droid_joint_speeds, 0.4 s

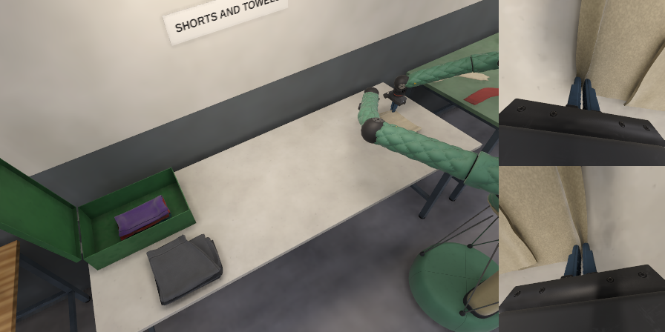R joints 95 23 -119 73 -77 65 -41, 937 -124 16, 0 0 -100, 100 -5 0, 6. L joints 88 24 -106 71 -87 73 -45, 946 104 16, 0 0 -100, -100 4 0, 6. Torso joints 677. Base. Camera -95 1289 1317, 63 -22 -75, -44 -89 -11

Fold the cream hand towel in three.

[0.01, 0.02, -0.01, 0.05, -0.01, -0.01, 0.03, 0.94, 0.00, 0.02, 0.00, 0.04, -0.01, 0.00, 0.02, 0.94, 0.000, 0.000, 0.000, 0.000]
